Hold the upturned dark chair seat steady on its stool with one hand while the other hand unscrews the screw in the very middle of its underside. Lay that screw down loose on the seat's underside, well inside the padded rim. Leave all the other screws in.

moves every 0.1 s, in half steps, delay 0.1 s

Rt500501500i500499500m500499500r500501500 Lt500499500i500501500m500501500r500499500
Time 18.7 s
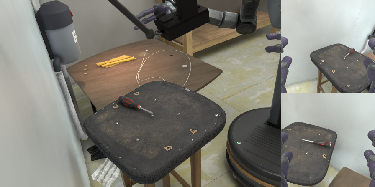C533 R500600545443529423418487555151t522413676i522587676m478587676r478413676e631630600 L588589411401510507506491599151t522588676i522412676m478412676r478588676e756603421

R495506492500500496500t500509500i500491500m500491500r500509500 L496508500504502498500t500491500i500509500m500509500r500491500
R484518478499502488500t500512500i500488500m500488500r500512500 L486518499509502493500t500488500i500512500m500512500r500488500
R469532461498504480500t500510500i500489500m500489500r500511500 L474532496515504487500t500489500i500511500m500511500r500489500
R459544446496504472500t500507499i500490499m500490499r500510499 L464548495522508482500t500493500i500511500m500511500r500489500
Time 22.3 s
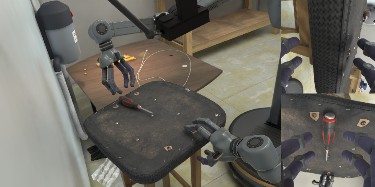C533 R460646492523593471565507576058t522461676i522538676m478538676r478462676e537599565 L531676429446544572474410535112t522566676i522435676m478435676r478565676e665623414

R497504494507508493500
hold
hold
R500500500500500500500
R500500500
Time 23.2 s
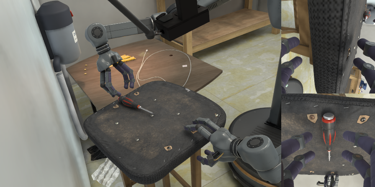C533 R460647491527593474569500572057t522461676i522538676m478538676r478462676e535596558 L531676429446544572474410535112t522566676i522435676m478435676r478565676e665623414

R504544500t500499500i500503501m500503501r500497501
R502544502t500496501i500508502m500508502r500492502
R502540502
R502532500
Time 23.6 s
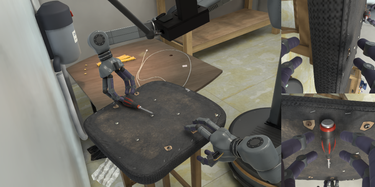C533 R460656491527593474569500572050t522465675i522534676m478534676r478466676e536598558 L531676429446544572474410535112t522566676i522435676m478435676r478565676e665623414

R500524500
R498514500
Rt500503500i500496500m500496500r500504500
Rt500511500i500489500m500488500r500512500
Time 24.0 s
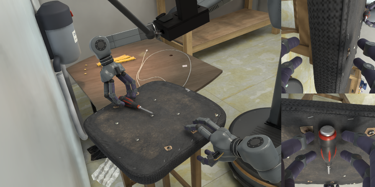C533 R461661491527593474569500572051t522465675i522535675m478535676r478465676e536599558 L532676429446544572474410535112t522566676i522435676m478435676r478565676e665622414

Rm500488500r500512500
Rt500504500i500489500m500495500r500505500 L500500500
Rt500504500i500496500m500497500r500503500
Rt500505499i500493499m500492498r500508498
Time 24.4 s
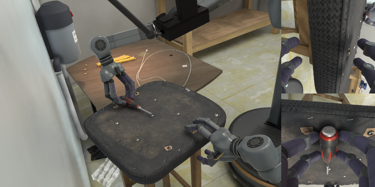C533 R460661491527593474569500572035t522474676i522528676m478524676r478476676e536599558 L532676429446544572474410535112t522566676i522435676m478435676r478565676e665623414

Rt500518494i500475492m500474490r500526490
Rt500528487i500459480m500460479r500540479
Rt500528486i500459479m500460478r500540478
Rt500524489i500464483m500463481r500537481
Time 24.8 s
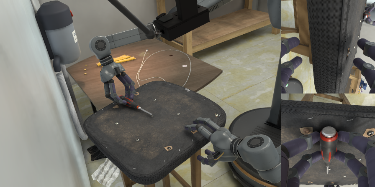C533 R460661491527593474569500572028t522478675i522525675m478521675r478479675e536599558 L532676429446544572474410535112t522566676i522435676m478435676r478565676e665623414

Rt500518492i500471488m500470486r500530486
Rt500519492i500470488m500469485r500531485
Rm500468485r500532485
Rt500525489i500463483m500462480r500538480 Lt500493500i500505500m500505500r500495500
R502498500t500529487i500458479m500457476r500543476 Lt500485500i500512500m500512500r500488500
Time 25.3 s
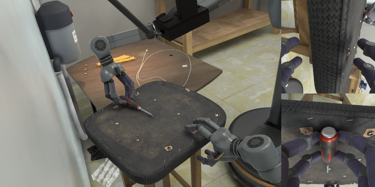C533 R460661491527593474569500572028t522478674i522525674m478521675r478479675e536599558 L532676429446544572474410535111t522566676i522435676m478435676r478565676e665623414

R500486500t500529486i500458478m500456475r500544475 Lt500487500i500512500m500512500r500488500
R498468498500498504500t500527487i500460480m500459477r500541477 Li500512500m500512500r500488500
R497456494497494508500t500521491i500468486m500466483r500534483 Li500512500m500512500r500488500
R493458487495488514500t500519492i500470488m500468485r500532485 Lt500510500i500512500m500512500r500488500
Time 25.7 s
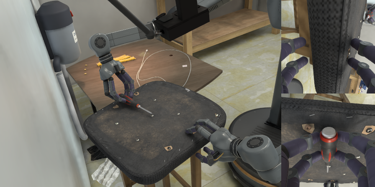C533 R460657491526593474568501573027t522478674i522525674m478521675r478479675e536599559 L531676429446544572474410535083t522552676i522449676m478449676r478551676e665623414

R488466479492482519500t500523490i500465484m500464481r500536481e503504506 Li500512500m500512500r500501500
R486472475492478523500t500526488i500461481m500460478r500540478 Lt500492499i500507499m500507499r500491499
R486474475492476525500t500529486i500457478m500456474r500544474 Lt500472497i500523494m500523494r500471494
R486472475492476527500 Lt500461493i500539486m500538486r500452486
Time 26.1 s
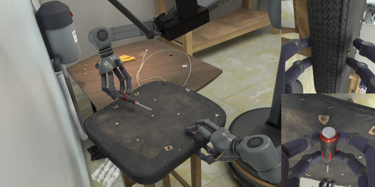C533 R457650486515595472556515581027t522478674i522525674m478521675r478479675e536599561 L531676429446544572474410535071t522552676i522462675m478462675r478549676e665623414

R490474475490476527500 Lt500466492i500543483m500543483r500448483
R494472475490476525500 Lt500468492
R496472476492476525500 Li500544483
R498470474492476527500
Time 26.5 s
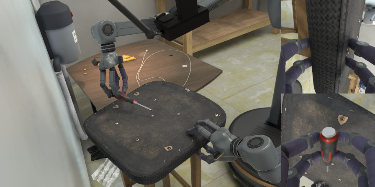C533 R455644480501594467535530589027t522478674i522525674m478521675r478479675e537600564 L531676429446543572474410534064t522546675i522463675m478463675r478546675e665623414

R500470476490476527500
R502470476490476525500
R506470476490476525500
R510470479492476525500
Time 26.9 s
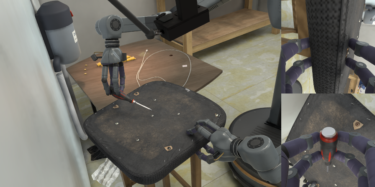C533 R454638475489591460511541590027t522478674i522525674m478521675r478479675e539601569 L531676429446543572474410534064t522546675i522463675m478463675r478546675e665623414

R514470481492478525500e514512525
R514470479490476527500
R516472479490476527500
R518472483490476525500
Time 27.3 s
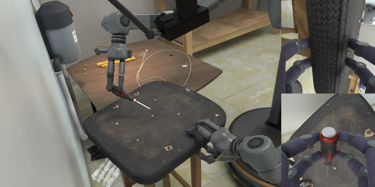C533 R457631470479585451486547587027t522478674i522525674m478521675r478479675e542603575 L531676429446543572474410534064t522546675i522463675m478463675r478546675e665623414

R520472484492476525500
R523474486492476525500
R527476488490476525500
R527476490490476525500
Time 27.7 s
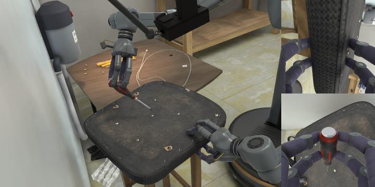C533 R461625466473576442461547579027t522478674i522525674m478521675r478479675e545604582 L531676429446543573474410534064t522546675i522463675m478463675r478546675e665623414

R527476490492476525500
R529478491492476525500e524512526
R531480493490476527500e528516527
R534482497490476527500e530516527
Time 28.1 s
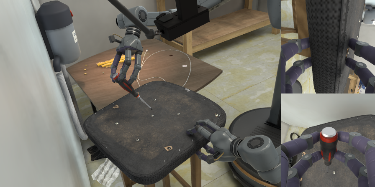C533 R467620464470566431438541567027t522478674i522525674m478521675r478479675e549605588 L531676429446543573474410534064t522546675i522463675m478463675r478546675e665623414

R534484499492476525500
R534486499492474525500
R536488499490474525500
R536490503490476525500
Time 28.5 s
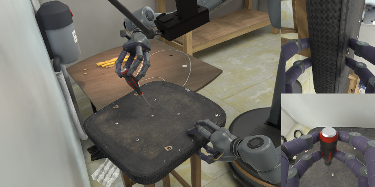C533 R475616463472555422420531551027t522478674i522525674m478521675r478479675e556608594 L531676429446543573474410534064t522546675i522463675m478463675r478546675e665623414

R536490505492476525500
R536494507492476527500
R535498509490476527500
R537500509492476525500
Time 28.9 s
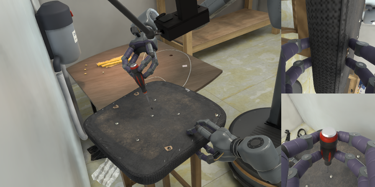C533 R483614464476544413407516533027t522478674i522525674m478521675r478479675e564614598 L531676429446543572474410534064t522546675i522463675m478463675r478546675e665623414

R533500509492478523500
R526510506492482517500
R520522504495488514500
R510526501497494508500
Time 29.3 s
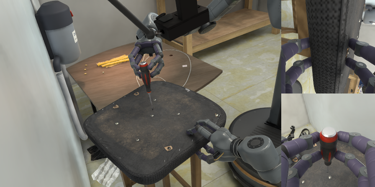C533 R490615466483536408402502519027t522478674i522525674m478521675r478479675e573621598 L531676429446543572474410534064t522546675i522463675m478463675r478546675e665623414

R504522500500496502500
R502512500
R500504500
hold
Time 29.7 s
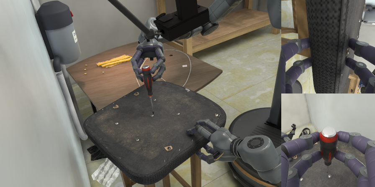C533 R491619466485535408401500516027t522478674i522525674m478521675r478479675e576623597 L531676429446543572474410534064t522546675i522463675m478463675r478546675e665623414

hold
R492504499506500499500
R484510499510500499500
R486510499
R496506500
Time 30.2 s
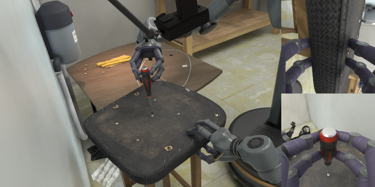C533 R489620466485539409401500516027t522478674i522525674m478521675r478479675e573621597 L531676429446543572474410534064t522546675i522463675m478463675r478546675e665623414

R500506500
R500506500502502500500
R500508500
R500506500500500500500t501528487i500458479m500455473r500545473
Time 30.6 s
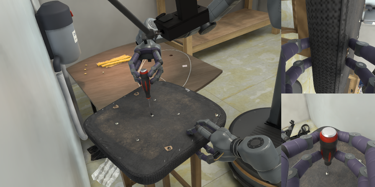C533 R488622466485540409401500517027t522478674i522525674m478521675r478479675e573621597 L531676429446543572474410534064t522546675i522463675m478463675r478546675e665623414

hold
hold
hold
R504500500516500497500t500523490i500465484m500462479r500538479
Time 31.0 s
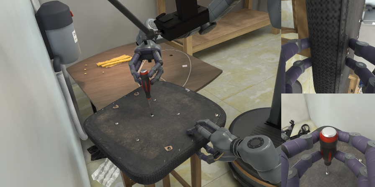C533 R488623466485539409401500517027t522479674i522525674m478521675r478479675e573621597 L531676429446543572474410534064t522546675i522463675m478463675r478546675e665623414

R508500499533500495500t500517494i500473490m500470485r500531485e446444519
R510500499539500493500t500509497i500483495m500478491r500522491
R510500499539500493500t499504499i500492498m500484494r500516494
R506500499539498493500t499501500i500499500m500488496r500513495
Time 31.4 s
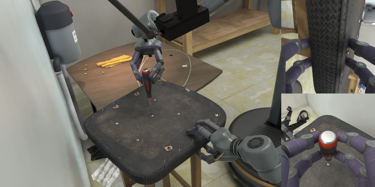C533 R490622466486559420401500517019t523481674i522519673m478521675r478479675e564612600 L531676429446543572474410534064t522546675i522463675m478463675r478546675e665623414

R500500498539498493500t500499500i500503501m500491496r500510496e434440476
R498500496539500493500t500497501i500506502m500493497r500507497e446472455
R499498494537500493500t500498500i500502500m500497499r500503499e455500436
R499496492537500493500t500498501i500501500m500498500r500502500e458500430
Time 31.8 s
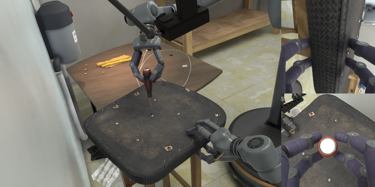C533 R491624467490580441401500516024t522479674i522522675m478519674r478480674e550600595 L531676429446543572474410534064t522546675i522463675m478463675r478546675e665623414

R499496494537500495500i500501500m500499500r500501500e458488432
R499496490537500495500t500501500i500500501m500497500r500503500
R499498486537500493500i500499500
R497498484537500493500
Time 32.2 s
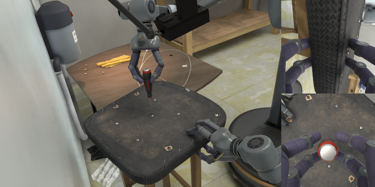C533 R490624466494593465401500516025t522479675i522523675m478518674r478482675e541599580 L531676429446543572474410534064t522546675i522463675m478463675r478546675e665623414

R498500482539500495500t500501500i500499500m500498500r500502500
R498500482539500495500e471470417
R498500482537500495500e472456425
R499500490524500496500t500501500i500499500m500498500r500502500e482466452
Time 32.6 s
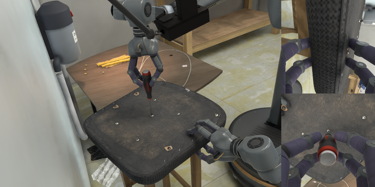C533 R490624463499600493401500517022t522480675i522521675m478517675r478483675e534594561 L531676429446543572474410534064t522546675i522463675m478463675r478546675e665623414

R500498496e493486483
R500500500i500499500
Rt500501500i500499500
R500500500500500500500t500499501i500500501m500500501r500500501
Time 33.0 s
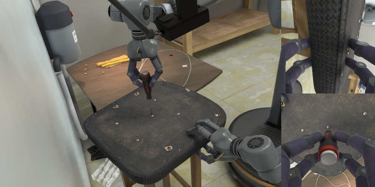C533 R490624462500600500401500517021t522481675i522521675m478515675r478485675e532589555 L531676429446543572474410534064t522546675i522463675m478463675r478546675e665623414

R500502500t500502501i500498501m500498501r500502501
Ri500497501m500497501r500503501e497492506
R500504500t500504500i500496500m500496500r500504500
Rt500499500i500499500m500495500r500505500e495488506
R500504498i500501500m500495500r500505500
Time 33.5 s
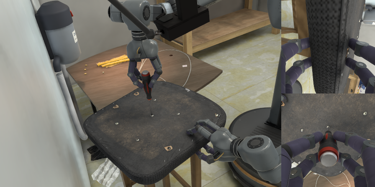C533 R490624462500600500401500517018t522482676i522519676m478513676r478487676e531588555 L531676429446543572474410534064t522546675i522463675m478463675r478546675e665623414

R500504500500502500500m500495500r500505500
R502502500500534500500i500499500m500498500r500502500
R500500500500574500500t500507498i500489497m500491496r500509496
R500500500500596500500t500519492i500472488m500475486r500525486
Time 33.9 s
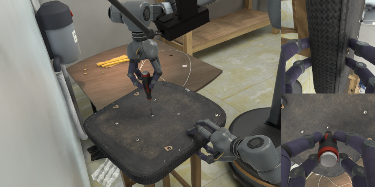C533 R490625462500600500404500527020t522480676i522520676m478509676r478491676e531587556 L531676429446543572474410534064t522546675i522463675m478463675r478546675e665623414

R500498500500600500500t500530485i500459477m500461474r500539474
R500498500500600500500t500528484i500460474m500458470r500542470
R500498500500600500500e507516491
R500500498500600500500t499522487i500463476m500460471
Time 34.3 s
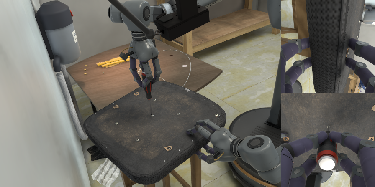C533 R490625462500600500447500585000t523491672i522510673m478506674r478493675e532589555 L531676429446543572474410534064t522546675i522463675m478463675r478546675e665623414

R500500498500600502500
R500500500500600502500
R500498500500600500500e507520491
R500498500500602500500
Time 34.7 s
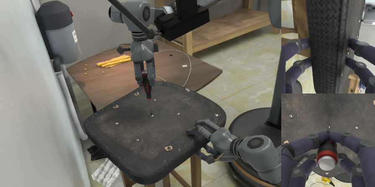C533 R490625462500600500521500598000t524492672i522510673m478506674r478493675e533592553 L531676429446543572474410534064t522546675i522463675m478463675r478546675e665623414

R500500500500604500500
R500498500502604502500e509518487
R502498500502602500500
R502500498500600500500
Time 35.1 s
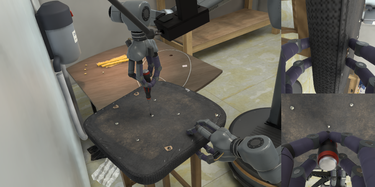C533 R489625463500600500584500555000t524492672i522510673m478506674r478493675e535597551 L531676429446543572474410534064t522546675i522463675m478463675r478546675e665623414

R500500500500600500500e502506496
R500500500500600500500e500500500
R500498500500600500500e498496500
R502500498500600500500e500500498
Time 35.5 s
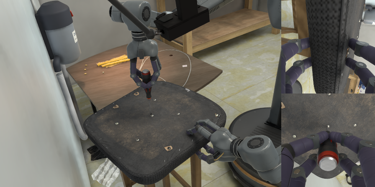C533 R490625462500600500598500481000t524492672i522510673m478506674r478493675e536599550 L531676429446543572474410534064t522546675i522463675m478463675r478546675e665623414

R500500500500600500500e500500498
R500500500500594500500e498498500
R500506500500562500500
R500514500500518500500e495492510
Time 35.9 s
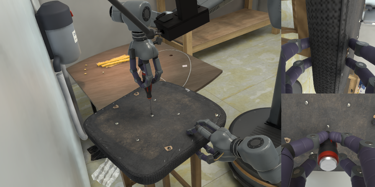C533 R490625462500600500559500420000t524492671i522510673m478506674r478493675e536599550 L531676429446543572474410534064t522546675i522463675m478463675r478546675e665623414

R500514498500462500500e482460526
R500514500500414498500e472432540
R500516502500392498500e472422542
R498518504500390498500e477424536
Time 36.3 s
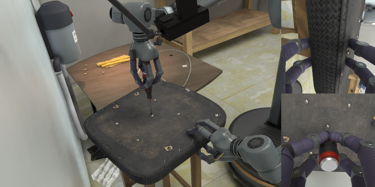C533 R490626462499600500575500434000t524493671i522510673m478506674r478493675e532591554 L531676429446543572474410534064t522546675i522463675m478463675r478546675e665623414

R498516502500392498500e483430529
R498518504500396500500e488440521
R498520504500398500500e495466516
R498520504500398498500e499490510
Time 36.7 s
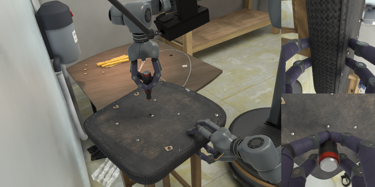C533 R490626462499600500600501508000t524493671i522510673m478506674r478493675e528575559 L532676429446543572474410534064t522546675i522463675m478463675r478546675e665623414

R498522502500398498500e500498504
R496524502500398498500
R498526502500398498500
R498528502500398500500
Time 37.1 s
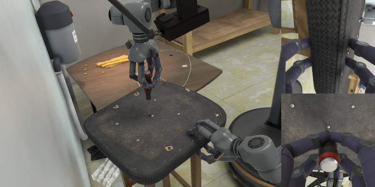C533 R490626462500600500567500574000t524493671i522510673m478505674r478493675e528572560 L532676429446543572474410534064t522546675i522463675m478463675r478546675e665623414

R498528500500406500500
R498528500500444498500
R498528502500480496500
hold
